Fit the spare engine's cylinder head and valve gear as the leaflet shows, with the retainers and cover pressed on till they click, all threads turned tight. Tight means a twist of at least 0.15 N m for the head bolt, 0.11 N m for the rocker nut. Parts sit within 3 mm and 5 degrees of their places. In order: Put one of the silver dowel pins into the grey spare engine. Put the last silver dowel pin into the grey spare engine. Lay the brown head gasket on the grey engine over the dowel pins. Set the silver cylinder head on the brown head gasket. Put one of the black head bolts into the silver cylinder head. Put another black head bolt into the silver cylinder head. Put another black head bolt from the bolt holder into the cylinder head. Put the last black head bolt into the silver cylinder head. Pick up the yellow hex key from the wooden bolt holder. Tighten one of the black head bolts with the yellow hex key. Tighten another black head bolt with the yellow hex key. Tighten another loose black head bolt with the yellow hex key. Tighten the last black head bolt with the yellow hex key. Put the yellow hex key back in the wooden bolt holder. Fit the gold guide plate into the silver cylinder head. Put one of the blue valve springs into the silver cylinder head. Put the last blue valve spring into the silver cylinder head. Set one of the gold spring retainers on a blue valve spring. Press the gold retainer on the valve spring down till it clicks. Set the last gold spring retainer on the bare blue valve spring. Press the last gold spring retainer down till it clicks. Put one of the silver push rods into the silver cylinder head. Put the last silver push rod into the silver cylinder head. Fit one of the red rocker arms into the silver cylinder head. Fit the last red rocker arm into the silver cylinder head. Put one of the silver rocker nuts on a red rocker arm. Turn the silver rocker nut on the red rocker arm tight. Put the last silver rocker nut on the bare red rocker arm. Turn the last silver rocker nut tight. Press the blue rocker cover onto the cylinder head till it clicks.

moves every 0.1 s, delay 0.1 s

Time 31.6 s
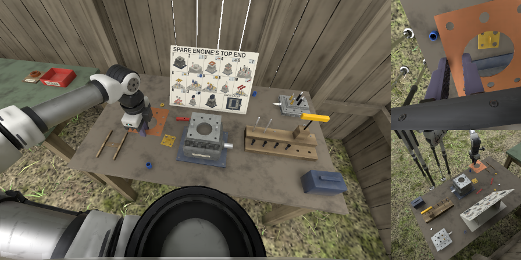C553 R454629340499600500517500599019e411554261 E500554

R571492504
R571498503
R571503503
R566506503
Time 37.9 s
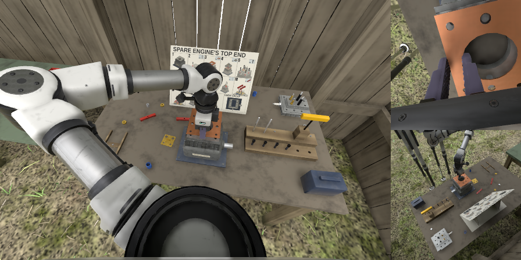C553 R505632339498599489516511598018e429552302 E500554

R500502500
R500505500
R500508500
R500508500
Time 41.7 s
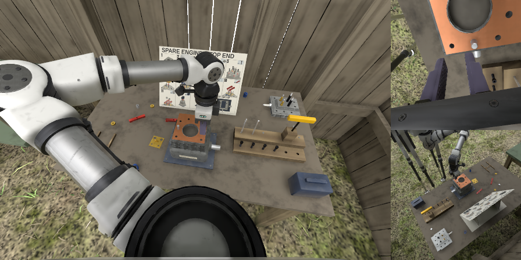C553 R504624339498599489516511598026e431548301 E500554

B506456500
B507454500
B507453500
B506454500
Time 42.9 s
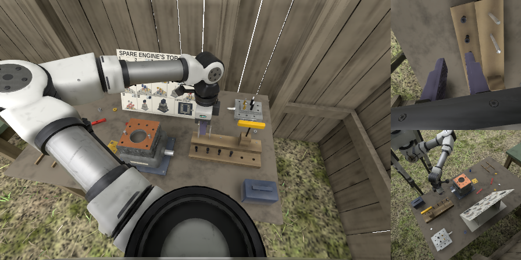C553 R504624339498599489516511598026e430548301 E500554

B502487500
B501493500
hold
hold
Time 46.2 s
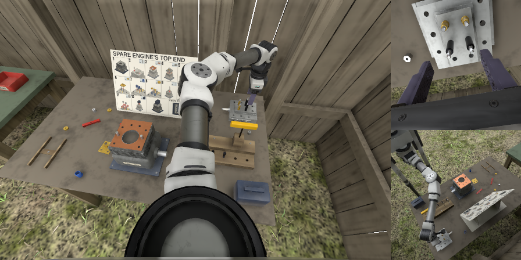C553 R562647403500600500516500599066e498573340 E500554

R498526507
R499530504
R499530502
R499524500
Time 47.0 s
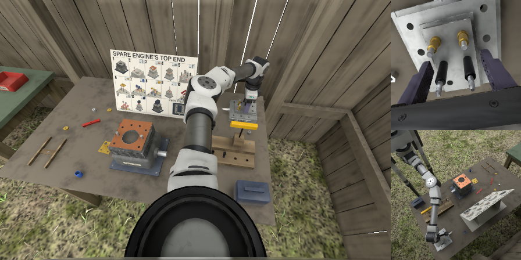C553 R561662404500600500516500599066e502582340 E500554

R500499500500500499460
R500499500500500499460
R500500500500500500460
hold
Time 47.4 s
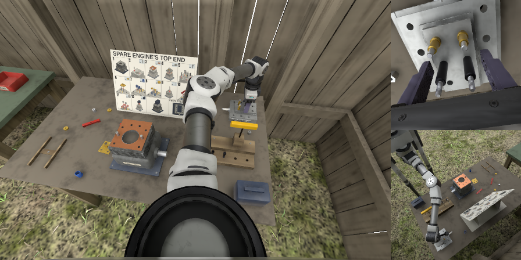C553 R561662404500600500516500599064e501582340 E500554

R500500500500500500460
R500500500500500500460
R500500501500500500490
R500500501500500500490
R500500501500500500490
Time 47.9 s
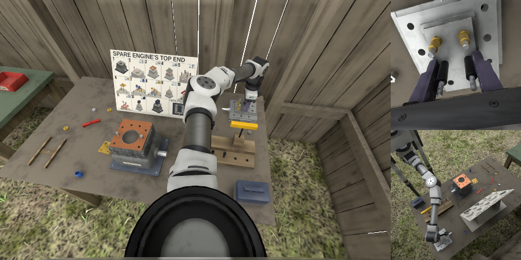C553 R561662404500600500516500599046e501582340 E500554

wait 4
R500494500
R499487500
R492478498500497500500
R484471495500494500500
R471465490500490500500
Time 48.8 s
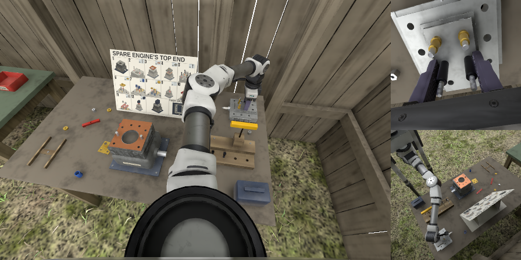C553 R559657403500600500514500599046e496578340 E500554

R462463487500488500500
R455463485500486500500
R455465484500485500500
R455465484500485500500
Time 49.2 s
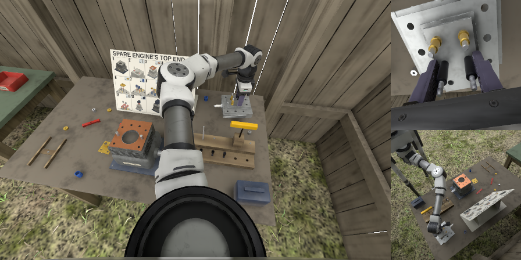C553 R545645398501600500497500600046e476568337 E500554

R455465484500485501500
R454465484500485501500
R455465484500485500500
R455465484500485500500
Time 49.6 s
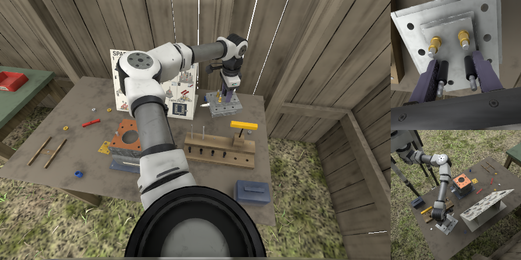C553 R527632392500600500476500597046e459558329 E500554

R455465484500484500500
R454467484500484500500
R453469484500484500500
R452471484500485500500
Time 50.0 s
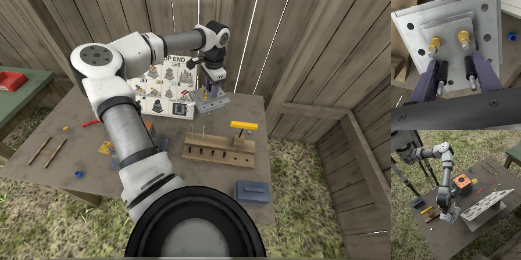C553 R509621385500600500455500589046e445550318 E500554

R451474483500484500500
R449478482499484500500e467498467
R448482481499484500500e468502467
R447487481500484500500
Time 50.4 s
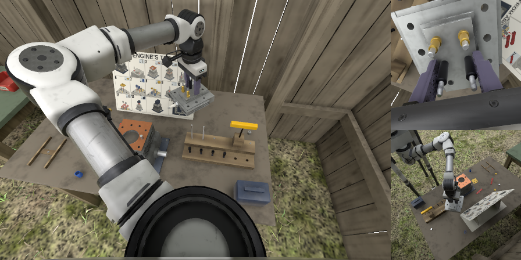C553 R489612378500600500437500577046e432547305 E500554

R447489482500484500500
R447493481500484500500
R447496481500485500500
R446500481500485501500
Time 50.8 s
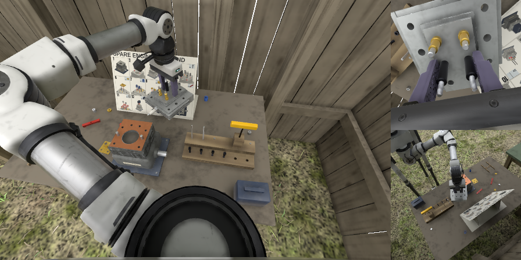C553 R471609372501600500423501564046e425546293 E500554

R446501481500485501500
R446502481500484500500
R447502481500484500500
R447502481499485500500
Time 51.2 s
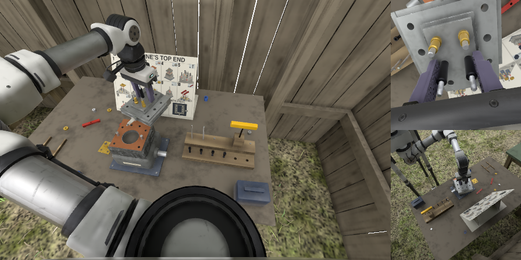C553 R446611363501600501410500543046e416546275 E500554

R448502481499486500500
R449502482500486500500
R453502483500486500500
R465500487500490500500
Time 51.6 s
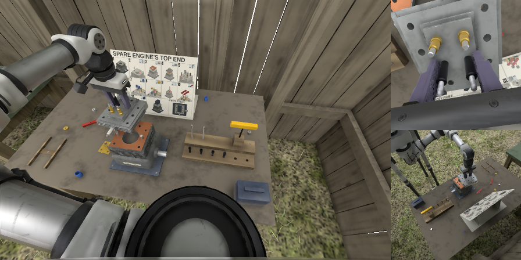C553 R426613356501600500403500524046e413548265 E500554

R478499492500494500500
R491497497500497501500
hold
hold
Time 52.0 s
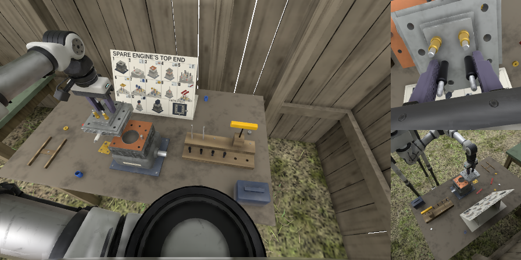C553 R418614353500600500401500516046e413548262 E500554

R500497499
hold
R504497498
R511498495
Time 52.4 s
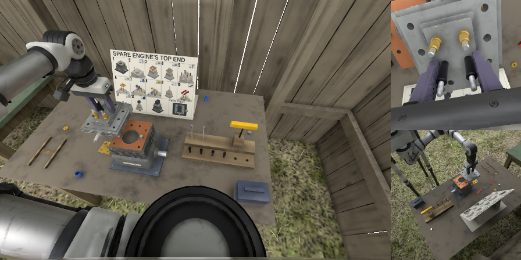C553 R418614353500600500401500516046e413548262 E500554

R519498491
R526499486
R531499484
R533499483
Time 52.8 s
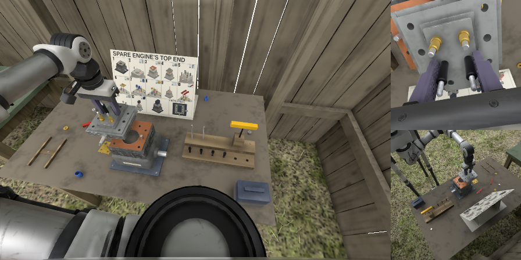C553 R426615349500600500401500516046e413546258 E500554

R528501486e497508494
R518505490e494517496
R509509495e495516499
R503510498e498508501
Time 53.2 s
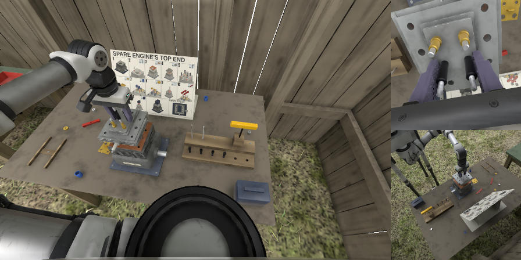C553 R435617344500600500401500516046e411550256 E500554

R502509499e499505502
R500508500e499504502
R499508500e499504501
R500507500e500503503
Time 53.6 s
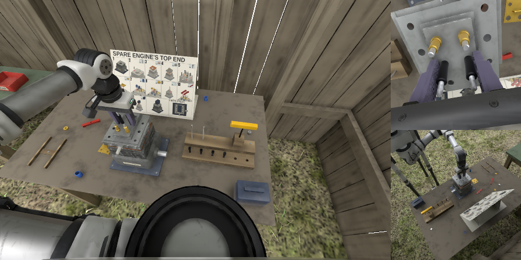C553 R436622344500600500401500516046e411553257 E500554

R500504499e500502501
Re500500501
hold
hold
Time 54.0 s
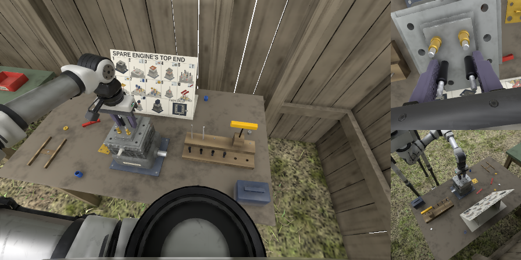C553 R436624344500600501401500516046e411553257 E500554

R500498500
R500501500499500500510
hold
hold
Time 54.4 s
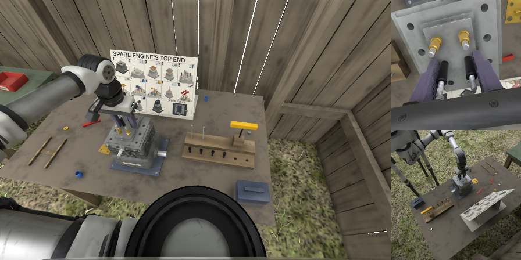C553 R436624344500600500401500516047e411554257 E500554

hold
R500499500
R500492499
R500483500
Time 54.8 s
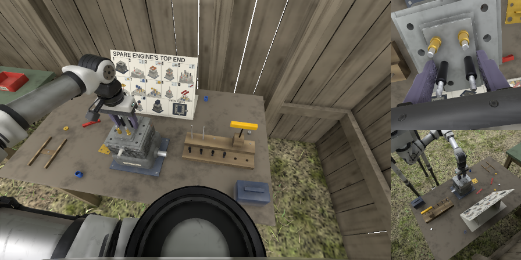C553 R436624344500600500401500516056e411553258 E500554

R500468500
R500457500500500500470
R500455499
R502463499500502500500
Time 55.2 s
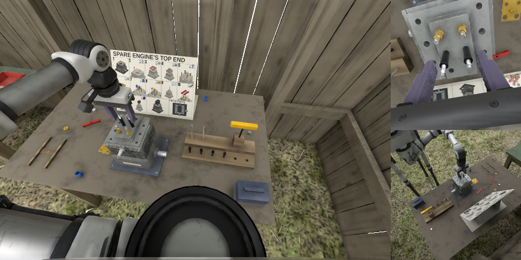C553 R436613344500600500401500516056e412548257 E500554

R509476499500510500500
R519485499500520500500
R534493498500536500500
R545497497500549500500
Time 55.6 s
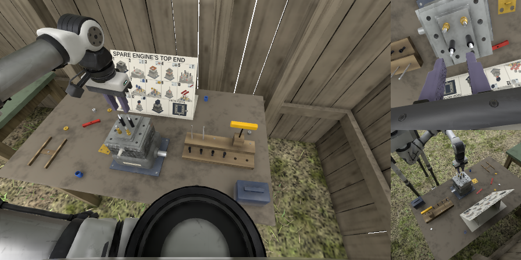C553 R441602344500600500406500534026e413544257 E500554

R549506497500557500500
R548514497500560499500
R543524497500561499500
R539531497500562500500
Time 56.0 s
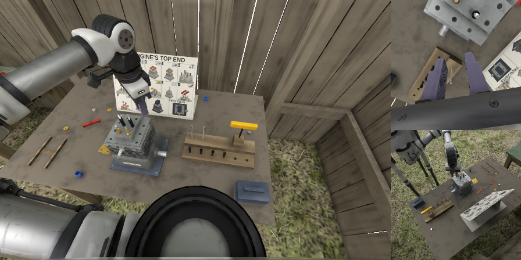C553 R458604343500600500448500585026e413549264 E500554

R535538498500562500500
R532543498500562500500
R530547498500562500500
R529549498500562500500
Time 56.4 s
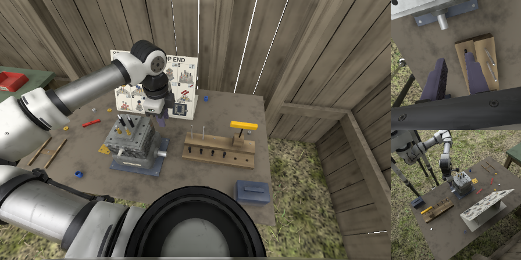C553 R474620341500600500541500591026e412565276 E500554

R528550499500562499500
R527550499500561499500
R525546499501556500500
R522540498501549500500
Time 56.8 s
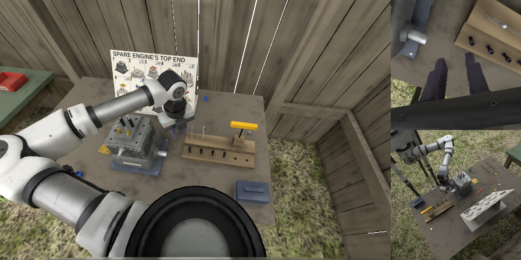C553 R485640341501600499595500530026e415576285 E500554

R516528499500536500500
R510518499500523500500
R504508500500511500500
hold
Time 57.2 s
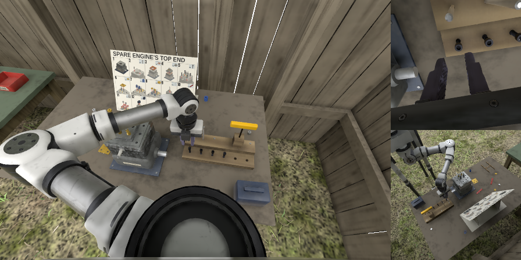C553 R491650340500600500599500487026e417578289 E500554

hold
hold
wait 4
R501504501
R501510501
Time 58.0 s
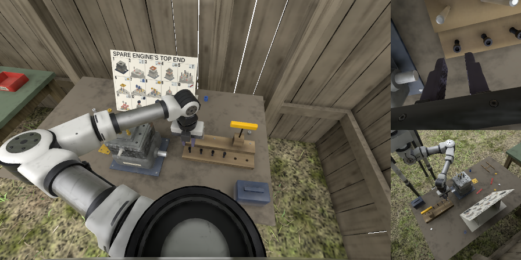C553 R491651340500600500599500484026e417579290 E500554

R502520501
R502526500
R502524500
R500516500
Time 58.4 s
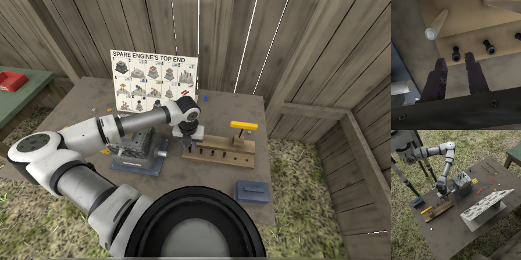C553 R492660341500600499599500484026e418583291 E500554

R500508500
R500503501501500500500
hold
R500500500500500500494
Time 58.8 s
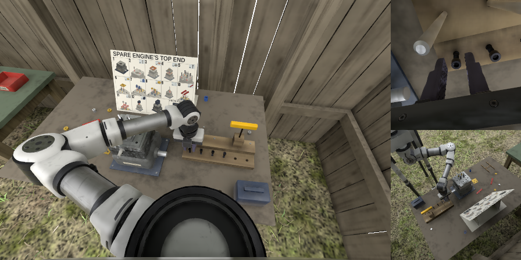C553 R492662341500600500599500484026e418584291 E500554

hold
hold
hold
R500500500500500500494
hold
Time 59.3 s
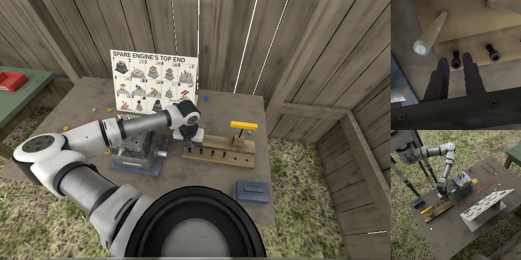C553 R492662341500600500599500484014e418584291 E500554

R500500500500500500495
hold
hold
hold
R500492500500500500496
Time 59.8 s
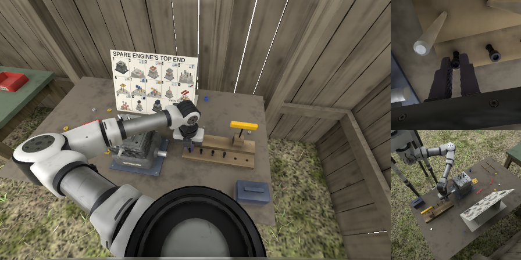C553 R492662341500600500599500484012e418584291 E500554

R500483500500499500500e498494498
R498472499500495500500e497488496
R495463498500489500500e495486492
R488450497500478500500e492477486
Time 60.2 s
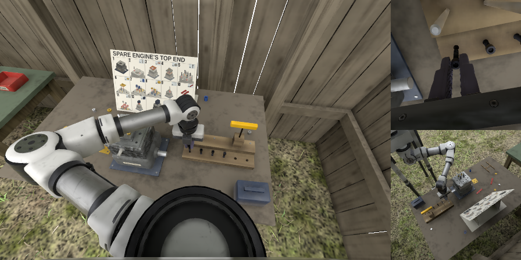C553 R491652340500600500600500491012e417580289 E500554

R483442495500467500500
R477437493500459500500
R472437492500456500500
R463444490499453500500
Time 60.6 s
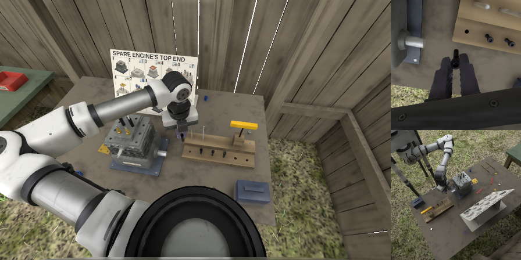C553 R482628338500600501591500541012e413567279 E500554

R455455488499453500500
R446474486499455500500
R441490485500459500500
R442500485500463500500
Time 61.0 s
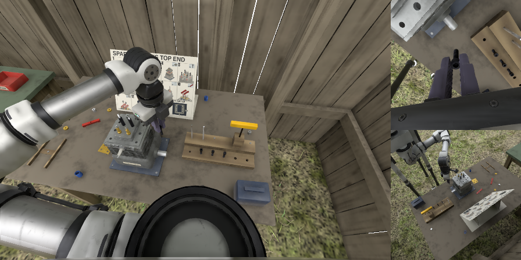C553 R462615333500600500551500586012e409560259 E500554

R448503487500468500500
R462503491500477500500
R476503494500485500500
R489501497500493501500
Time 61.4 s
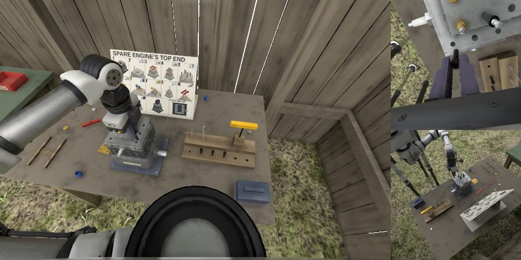C553 R446616329501600500518500598012e409560246 E500554

hold
hold
hold
hold
hold
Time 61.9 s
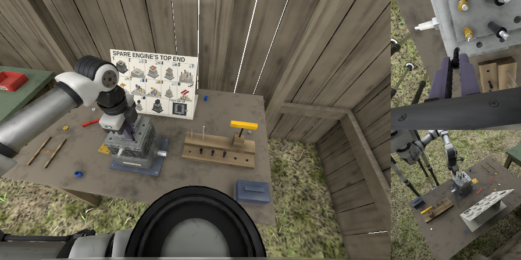C553 R445616328500600500516500599012e409560245 E500554

R501501500
hold
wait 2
R501504501499500499500
R502508502498500499500
